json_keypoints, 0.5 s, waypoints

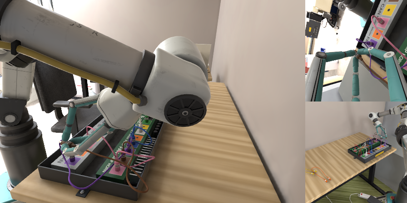R 185 -502 117, -57 54 -62, 36 -51 -78, 9, tips 0 -9 198, 11 4 199, -11 5 199. Base. Camera 186 -887 346, 44 82 -36, 89 -46 2
{"arm": {"points": [253.1, -566.9, 191.0, 179.5, -494.5, 128.2, 189.8, -509.4, 105.6], "thumb": [0.0, -8.7, 197.9], "index": [10.8, 4.3, 198.7], "middle": [-11.1, 5.0, 198.7]}, "base": [0.0, 0.0, 0.000]}

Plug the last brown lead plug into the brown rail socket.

{"arm": {"points": [235.5, -563.3, 136.2, 155.3, -492.5, 81.0, 163.3, -499.5, 64.0], "thumb": [0.0, -7.6, 197.3], "index": [5.7, 2.8, 196.6], "middle": [-6.2, 3.1, 196.7]}}
